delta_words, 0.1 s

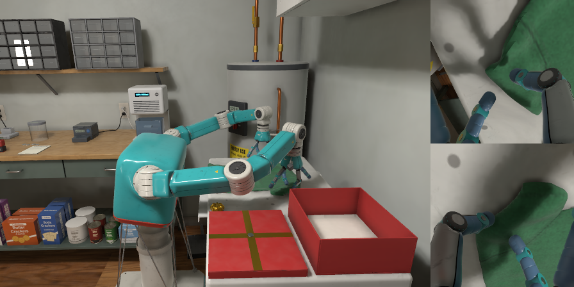R 290 491 1042, 0 100 0, -45 0 89, 27, tips 0 -20 123, 96 0 108, 0 20 123, -96 0 108. L 235 487 1397, 0 100 -1, 58 -1 -82, 27, tips 0 20 123, 96 0 108, 0 -20 123, -96 0 109. Base. Camera 529, 0 29 96, 100 2 0

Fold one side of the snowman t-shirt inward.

R left 1 down 12 tipaway 0t500500500i500500500m500500500r500500500 L right 1 down 13 near 2 tipaway 0 close 1t500500500i500500500m500500500r500500500 B500500500
